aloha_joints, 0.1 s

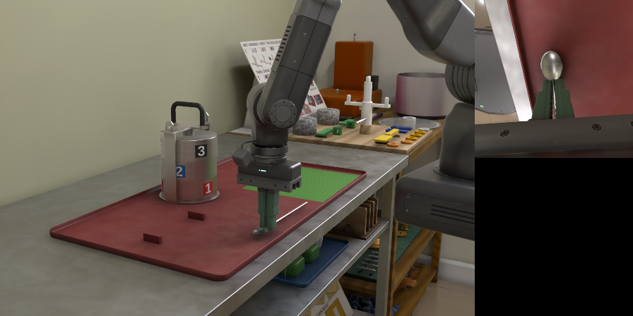R joints -51 52 108 1 19 -49, 354 259 25, 0 1 -100, 99 16 0, 4. Torso joints 482. Base. Camera -274 1073 406, 63 -73 -24, -76 -65 0
[-0.885, 0.912, 1.884, 0.011, 0.340, -0.860, 0.04, 0.482, 0.000, 0.000, 0.000]

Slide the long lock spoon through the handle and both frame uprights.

[-0.864, 0.851, 1.888, 0.010, 0.398, -0.734, 0.00, 0.482, 0.000, 0.000, 0.000]
